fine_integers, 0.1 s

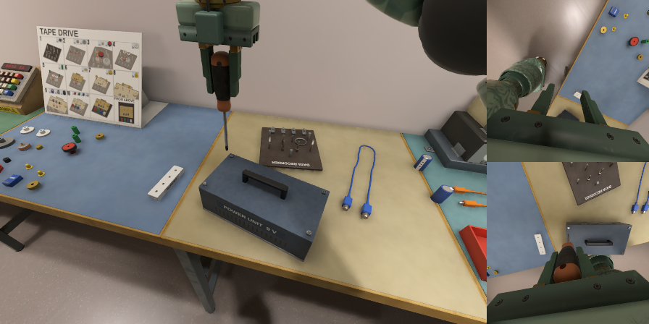R 565 37 1101, 0 1 -100, -29 -96 -1, 33. L 439 361 1124, 0 0 -100, 100 0 0, 50. Base. Head 0 43. Camera 204 0 1255, 73 0 -68, 0 -100 0
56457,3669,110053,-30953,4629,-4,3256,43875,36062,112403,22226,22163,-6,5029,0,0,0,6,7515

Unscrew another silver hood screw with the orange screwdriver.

57525,3094,109790,-29895,9286,-24,32,43868,36065,112402,22226,22162,-7,5029,0,-4,3,0,7516
